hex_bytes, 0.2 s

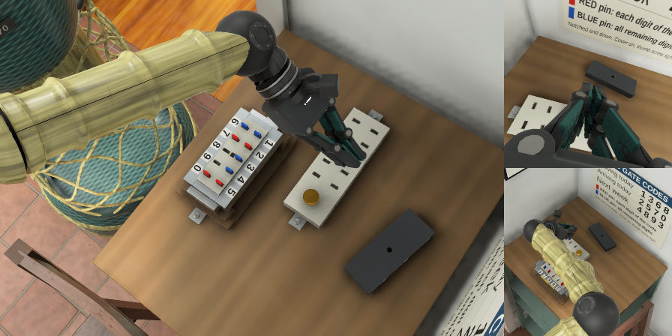R 58 755 307, 59 67 -45, -61 0 -79, 3. Camera 858, -11 93 36, 99 11 0

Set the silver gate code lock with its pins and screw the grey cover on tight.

7E28AE66A800800800FFF
